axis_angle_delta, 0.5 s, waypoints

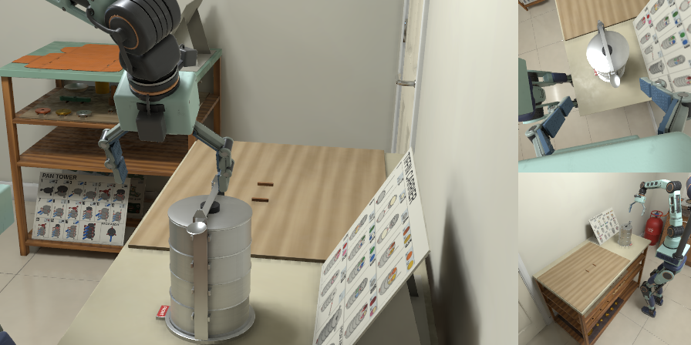R 488 -94 1155, -1 43 -90, 100 2 -1, 138. Base. Camera 758 -1053 1552, -14 92 -36, 99 16 2

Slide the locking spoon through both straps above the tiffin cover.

position: -3.2 -0.5 2.7; rotation: 0.51 0.69 0.52 0.4
